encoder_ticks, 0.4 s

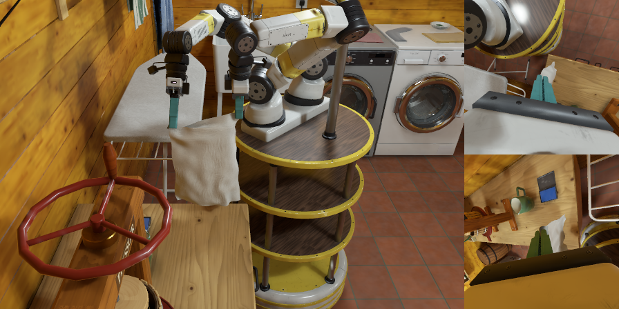R joints -45 70 74 75 -55 61 -112, 121 541 350, -29 38 -88, 64 -61 -47, 2. L joints 22 -53 -53 126 -33 87 -18, -33 399 394, 15 -15 -98, -70 69 -21, 2. Camera -846 1279 986, 59 -61 -53, -72 -70 1
1533,2840,2892,2903,1419,2745,775,2,2301,1448,1440,3478,1678,3043,1840,2

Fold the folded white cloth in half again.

1592,2815,2895,2955,1430,2769,762,3,2304,1421,1485,3534,1732,3045,1896,3
